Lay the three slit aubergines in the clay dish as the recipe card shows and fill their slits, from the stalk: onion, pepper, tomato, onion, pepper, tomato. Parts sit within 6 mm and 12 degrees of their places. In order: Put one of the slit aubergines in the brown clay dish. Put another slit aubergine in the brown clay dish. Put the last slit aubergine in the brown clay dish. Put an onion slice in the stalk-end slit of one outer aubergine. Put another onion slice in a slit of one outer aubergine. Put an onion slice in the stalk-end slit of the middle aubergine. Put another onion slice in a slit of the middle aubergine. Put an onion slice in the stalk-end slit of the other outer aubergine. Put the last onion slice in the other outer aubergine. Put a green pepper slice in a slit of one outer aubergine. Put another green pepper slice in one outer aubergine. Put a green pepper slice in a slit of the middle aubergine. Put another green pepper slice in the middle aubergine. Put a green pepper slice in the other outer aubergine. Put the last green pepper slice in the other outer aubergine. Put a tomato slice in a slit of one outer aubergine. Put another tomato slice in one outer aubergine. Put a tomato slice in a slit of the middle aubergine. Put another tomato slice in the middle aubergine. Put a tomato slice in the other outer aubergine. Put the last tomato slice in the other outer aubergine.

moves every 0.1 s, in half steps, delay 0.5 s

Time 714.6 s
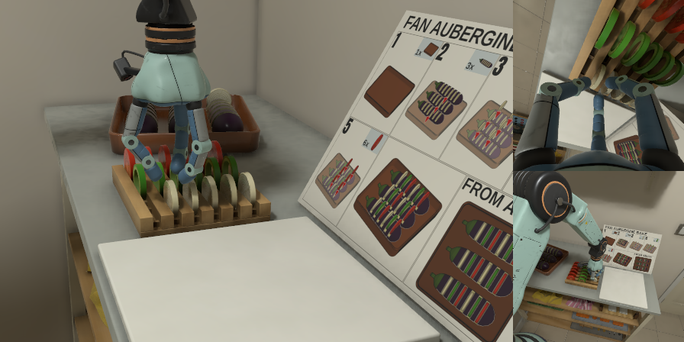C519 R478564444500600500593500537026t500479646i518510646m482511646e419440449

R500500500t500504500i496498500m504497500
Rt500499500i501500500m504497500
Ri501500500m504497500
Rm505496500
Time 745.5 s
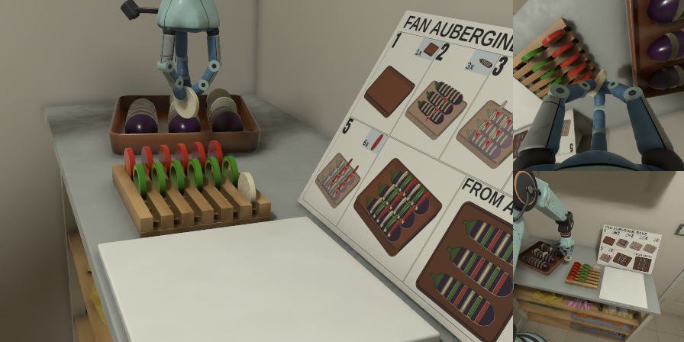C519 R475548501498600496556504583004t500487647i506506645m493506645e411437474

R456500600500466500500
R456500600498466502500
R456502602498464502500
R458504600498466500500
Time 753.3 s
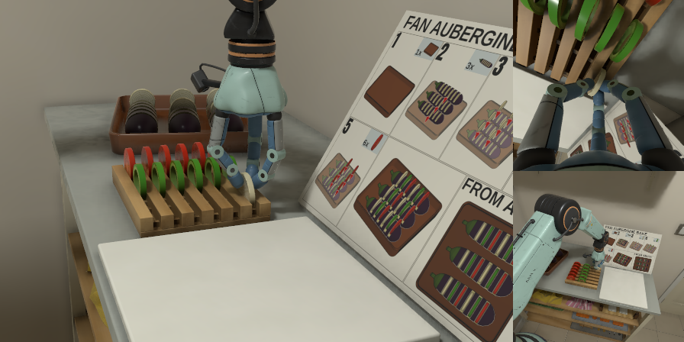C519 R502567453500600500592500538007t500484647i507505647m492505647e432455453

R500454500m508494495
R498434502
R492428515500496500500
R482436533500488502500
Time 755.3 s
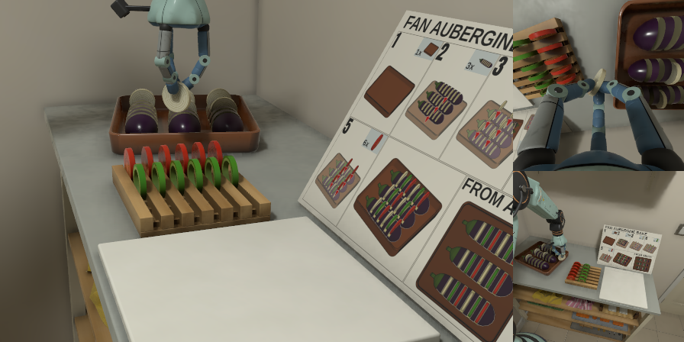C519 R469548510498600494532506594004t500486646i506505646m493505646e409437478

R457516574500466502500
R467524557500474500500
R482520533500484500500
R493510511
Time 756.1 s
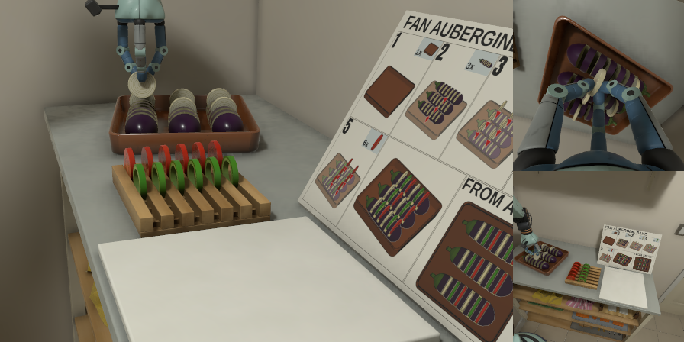C519 R450552543502600490484510598004t500485647i506504646m493505646e403442495

hold
hold
R498508500502500500500
R498516502504502500500
R498520502
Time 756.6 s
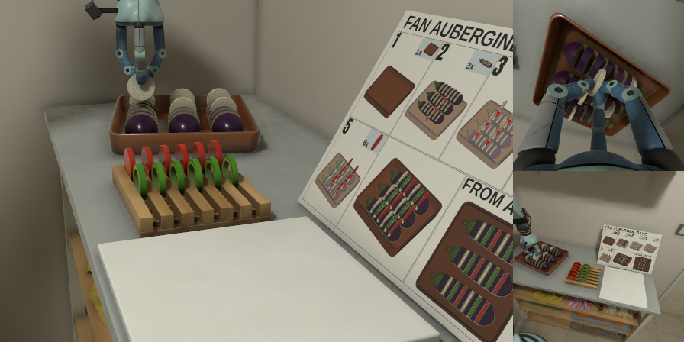C519 R450552543501600491483509598004t500485647i506504646m493505646e403442495

R500522500
R500526500
R500530500
R500526500
R500520500i491494494
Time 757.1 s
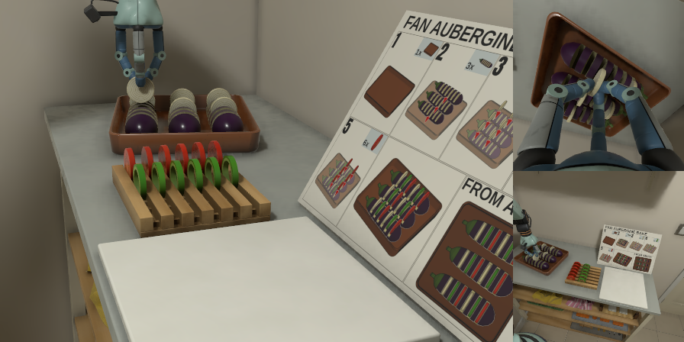C519 R450555544502600492484508598004t500485647i506504646m493505646e404442495

R498512500t500506497i496496496m505497496
R498508502t500500499i504501499m496501499
Rt500496500i510505501m491505501
Rt500495500i511505501m490505501
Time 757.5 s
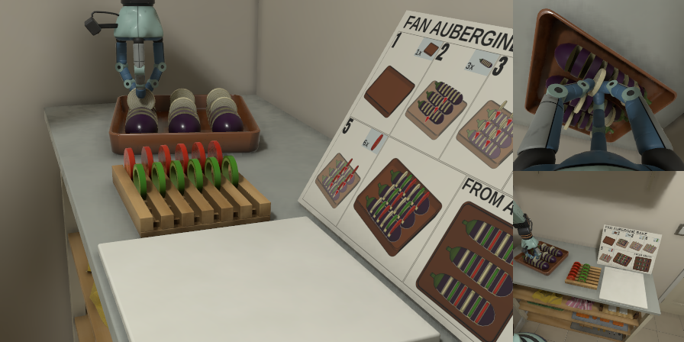C519 R450561544501600492484508598004t500485647i506504646m493505646e405445497

Ri511505501m490504502
Ri505502500m496502501
Ri501500500
Rm501500500
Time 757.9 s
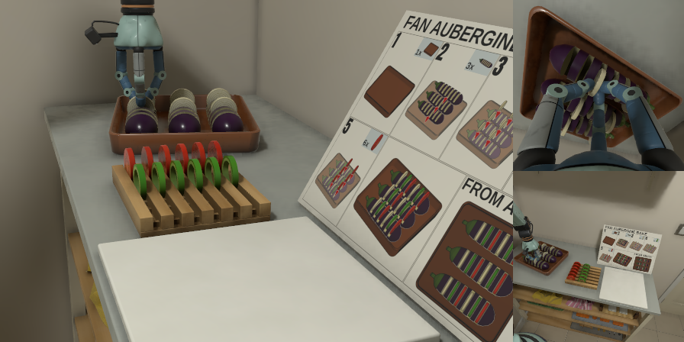C519 R450563544502600492484508598007t500484646i507505645m492506645e406446498

R500494500t500501500
R500476500
R503462492500502502500t500499500i501501500m499501500
R506462465502514502500
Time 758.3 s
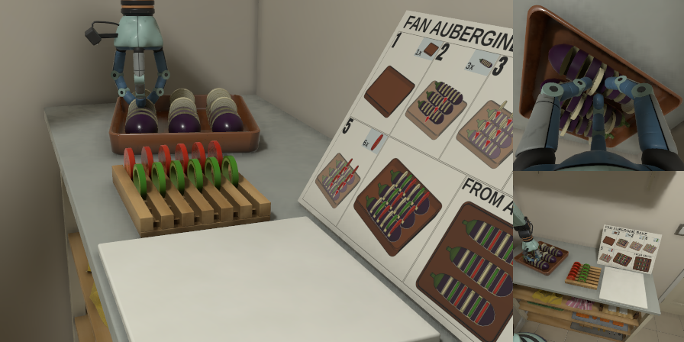C519 R450563544502600492484508598024t500480646i518510646m483510647e406446498

R512472434502526500500
R517484409502538500500m499500500
R517494397502546500500
R519500395502548500500
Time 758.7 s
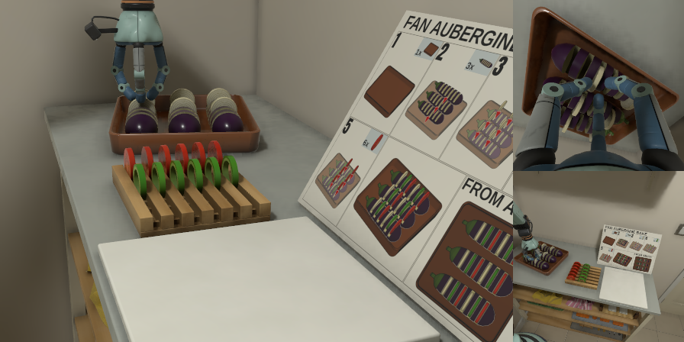C519 R450558543501600493485508599023t500481646i517510646m483510647e405444496

R519500393502548500500
R519500391502550500500
R521500391500550500500
R519500395500548500500
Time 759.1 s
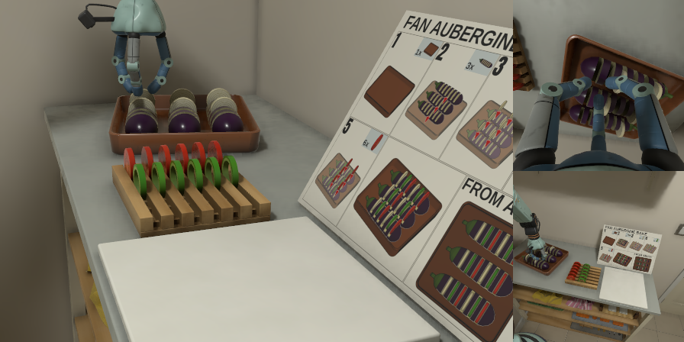C519 R453555525500600495512505599026t500479646i518510646m482511647e404436485

R519500393500548498500
R519498393502548498500
R519500393502548498500
R519500393500548498500
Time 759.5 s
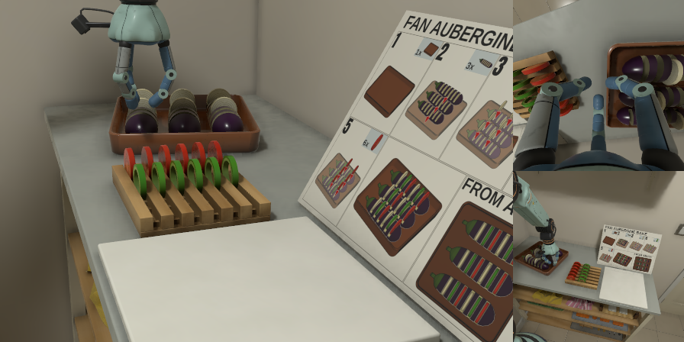C519 R457555502498600497547503588026t500479646i518510646m482511647e405432473

R517502397500546498500
R515506409500540498500
R511510430498530498500
R505510463498516498500
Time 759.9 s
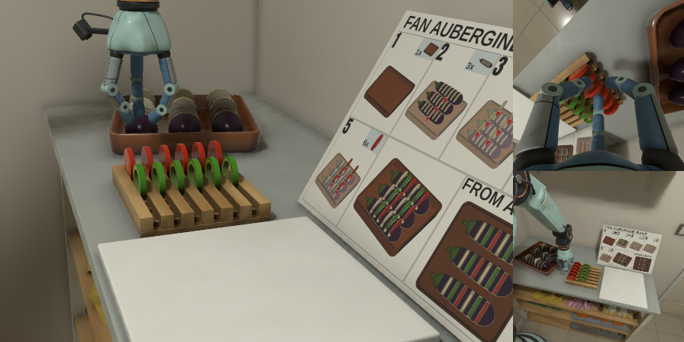C519 R462555478499600500576501565026t500479646i518510646m482511647e405430463

R503506490
R500504500
hold
hold
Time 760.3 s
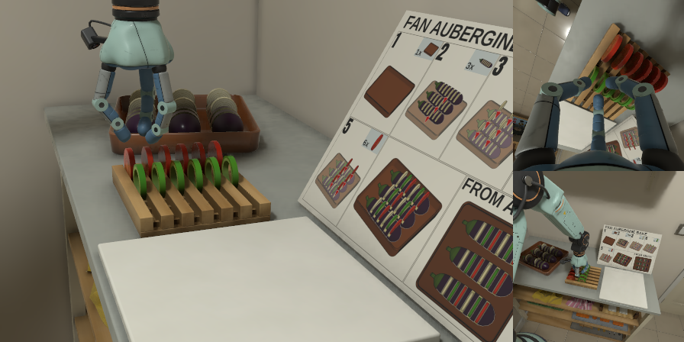C519 R465556459500600501592500540026t500479646i518510646m482511647e407430455

R500514500
R500526502
R500532502
R500530500t500505500i496498500m504497500
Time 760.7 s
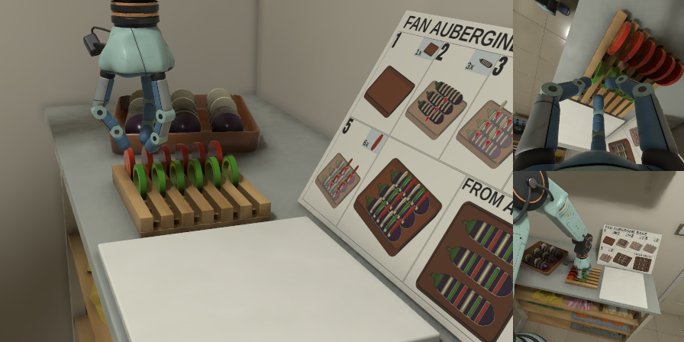C519 R465557457500600500593500538026t500479646i518510646m482511647e408430455

R500524500
R500516500t500505500i496498500m505497500
R500508500t500505500i496497500m505498500
R500504500t500505500i496497500m505498500
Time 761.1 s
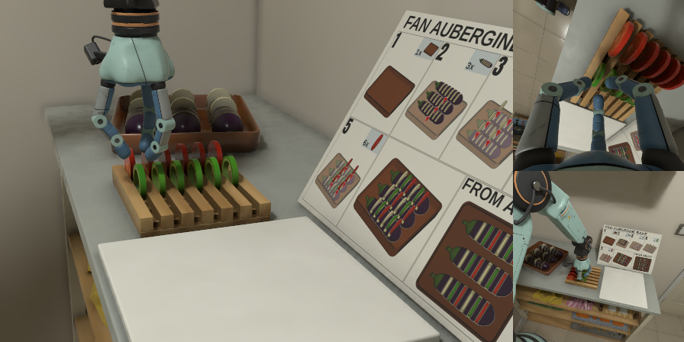C519 R465562458500600500593500538026t500479646i518510646m482511647e410432455

Rt500505500i496497500m505497500
Rt500502499i498498499m503498498
Rt500505497i494496496m506495496
Rt500508495i491494493m509493493
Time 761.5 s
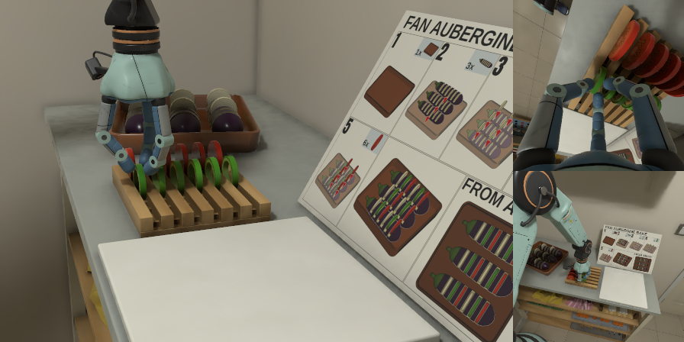C519 R465565458500600500593500538015t500485647i514508647m487508647e413434455

Rt500509495i491494494
Rt500510495i494494496
Ri496494498m505493497
Rt500509496i497494498m504493497
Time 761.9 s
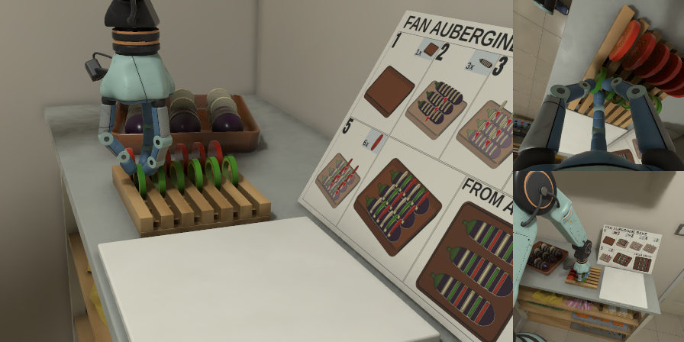C519 R465565458500600500593500538010t500486647i511507646m490507646e413434455

hold
R500490500
R500478500
R500454500i498493498m504492497
R500432502
R504428516500494502500
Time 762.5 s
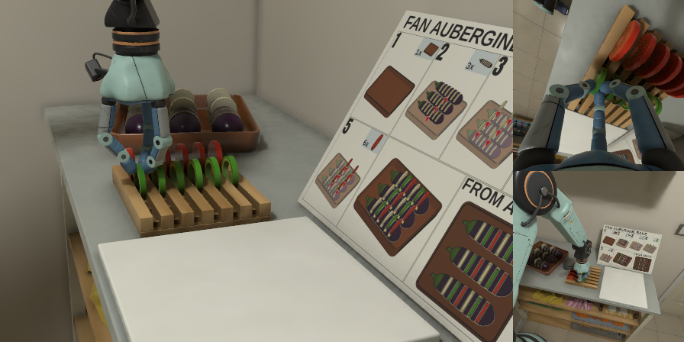C519 R465566458500600500593500538005t500487646i508506644m493506645e413434455

R507436537498486502500i493495496m507495495
R515458569496476502500
R520480594496466502500
R521496604496462502500
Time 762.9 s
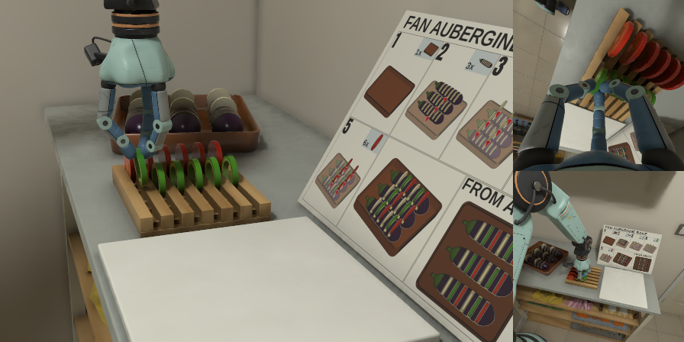C519 R466556458501600500593499538005t500487647i508505645m493505645e407430455

R521498606496460502500
R521500606496460500500
R521502606498460500500i495494496m505494497
R521502606498460500500
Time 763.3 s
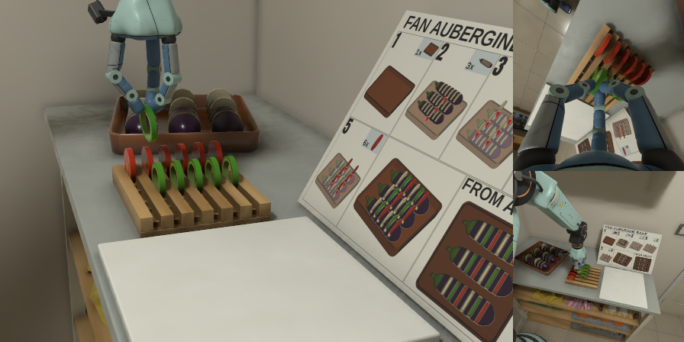C519 R468546471499600498585502553005t500487647i507506645m494506644e404428460

R521500606496462500500
R519500606496462500500
R520502608498460498500
R521502606498460498500
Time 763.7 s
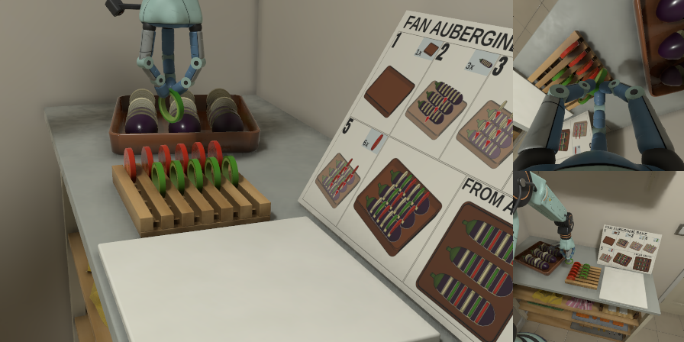C519 R473546495499600494565505576005t500487647i507506645m494506644e408434470

R521500606498460498500
R521500606496460499500m505493495
R519502604496460497500
R519504604498462496500
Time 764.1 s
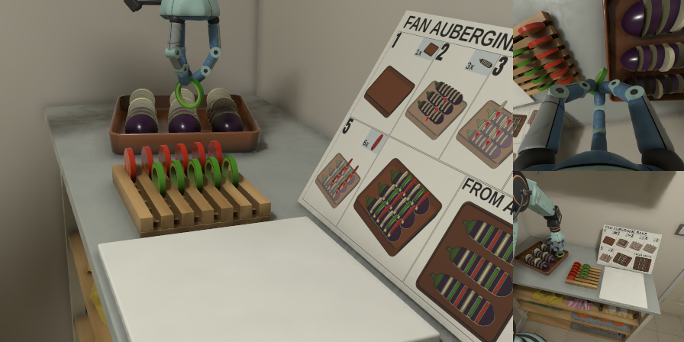C519 R477546518501600491540508591005t500487647i507506644m494506645e413442482

R519504602498462496500i494495496m506495496
R517516587498466496500
R514526567500472496500
R509520537502484498500
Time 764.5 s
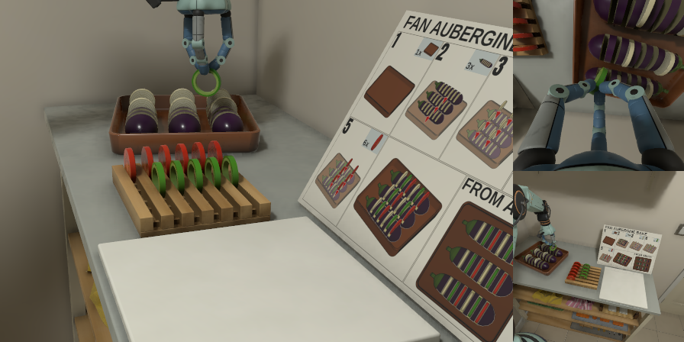C519 R482546541505599488510511599004t500487647i507506644m494505644e416455496

R503510512
R500504500
R500502500
hold
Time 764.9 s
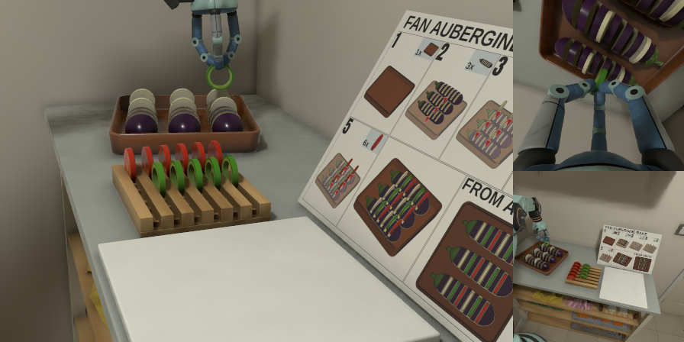C519 R485549560510599488485513598004t500487647i507506644m494506644e419472507

hold
hold
R498506500498500500500
R496514500
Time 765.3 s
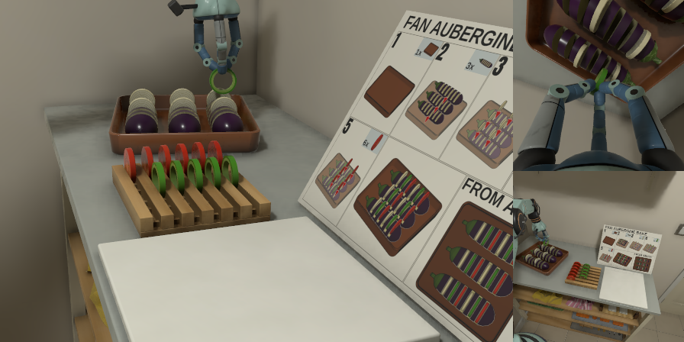C519 R486550562511599489483513598004t500487647i507506644m494506644e419474508

R496520500
R498522500
R500528500
R502530500
R500528500
